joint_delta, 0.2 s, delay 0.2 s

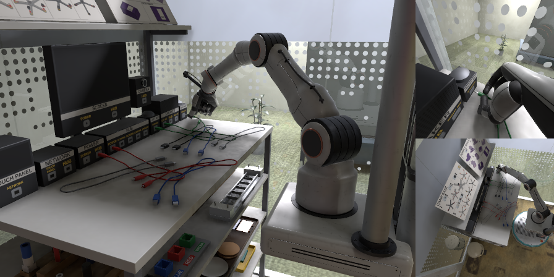R joints 40 47 66 -26 25 62, 740 -556 17, 50 5 -87, 11 -99 0, 0, tips 25 53 154, 26 78 156, 9 64 89, -14 61 79, -31 59 72. Torso joints 442. Base. Camera 2 884 415, 39 -87 -30, -91 -41 -1

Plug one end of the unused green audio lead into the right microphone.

R477543405399642519500t501507497i501494497m500500499r500500500l501500500 B500500500
